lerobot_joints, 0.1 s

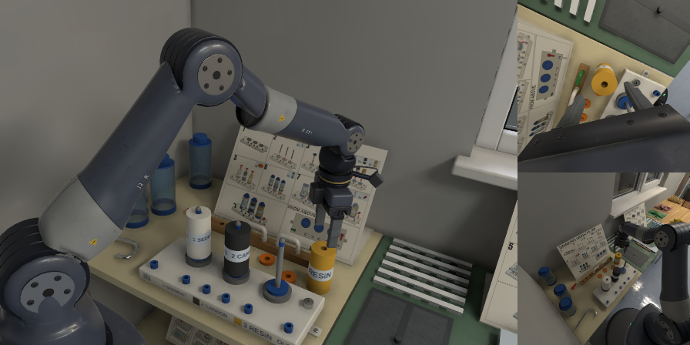R joints 28 48 64 0 68 22, 546 -256 156, -1 1 -100, -76 -65 0, 74. Torso joints 465. Base. Camera -217 -490 686, 79 42 -45, 50 -87 6
{"j1.pos": 27.8, "j2.pos": 48.0, "j3.pos": 64.3, "j4.pos": 0.1, "j5.pos": 68.1, "j6.pos": 21.8, "grip.pos": 68, "t1.pos": 465.4, "forward.pos": 0.0, "left.pos": 0.0, "turn_left.pos": 0.0}

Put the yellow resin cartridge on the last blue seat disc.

{"j1.pos": 27.8, "j2.pos": 49.8, "j3.pos": 65.2, "j4.pos": -0.1, "j5.pos": 65.2, "j6.pos": 21.8, "grip.pos": 68, "t1.pos": 465.4, "forward.pos": 0.0, "left.pos": 0.1, "turn_left.pos": 0.0}
